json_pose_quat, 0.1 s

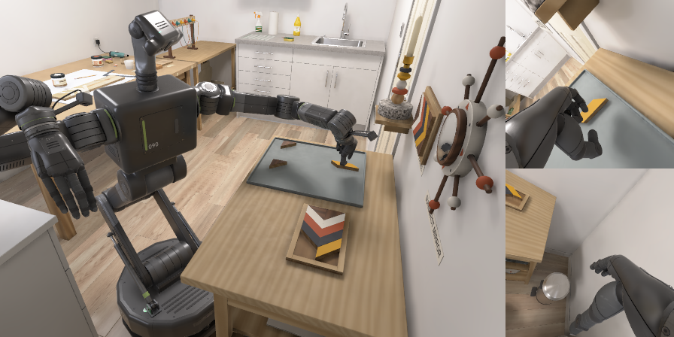R 333 -340 258, 0 0 -100, 100 0 0, 96, tips 15 -12 123, 21 106 124, 4 106 125, -13 107 122, -28 104 102. L 497 534 59, 1 0 -100, 20 -98 0, 21, tips 17 -21 106, 17 -72 107, 7 -44 74, -10 -40 66, -21 -39 59. Base. Camera 964 -464 663, -59 61 -53, 71 71 2
{"right": {"position": [0.333, -0.340, 0.258], "rotation": [0.000, -0.707, -0.707, 0.001], "gripper": 0.096, "thumb": [0.015, -0.012, 0.123], "index": [0.021, 0.106, 0.124], "middle": [0.004, 0.106, 0.125], "ring": [-0.013, 0.107, 0.122], "little": [-0.028, 0.104, 0.102]}, "left": {"position": [0.497, 0.534, 0.059], "rotation": [0.002, 0.995, 0.102, 0.004], "gripper": 0.021, "thumb": [0.017, -0.021, 0.106], "index": [0.017, -0.072, 0.107], "middle": [0.007, -0.044, 0.074], "ring": [-0.010, -0.040, 0.066], "little": [-0.021, -0.039, 0.059]}, "base": [0.000, 0.000, 0.000]}

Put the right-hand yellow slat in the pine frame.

{"right": {"position": [0.332, -0.340, 0.258], "rotation": [0.001, -0.707, -0.707, 0.001]}, "left": {"position": [0.480, 0.572, 0.046], "rotation": [0.001, 0.980, 0.201, -0.002], "thumb": [0.017, -0.022, 0.106], "middle": [0.007, -0.044, 0.075], "little": [-0.022, -0.040, 0.058]}}
